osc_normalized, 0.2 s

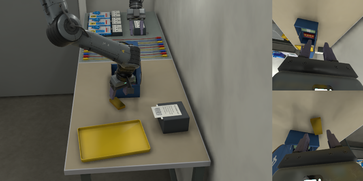R 314 -205 73, -17 32 -93, -89 -45 0, 60. L 436 149 210, -3 -55 -84, 100 -4 -1, 42. Base. Camera 254 -1438 913, 9 83 -56, 99 -11 0

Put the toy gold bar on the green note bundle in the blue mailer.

[-0.003, 0.003, -0.168, 0.000, 0.000, 0.000, -0.27, 0.000, 0.000, 0.000, 0.000, 0.000, 0.000, 0.11, 0.000, 0.000, 0.000]
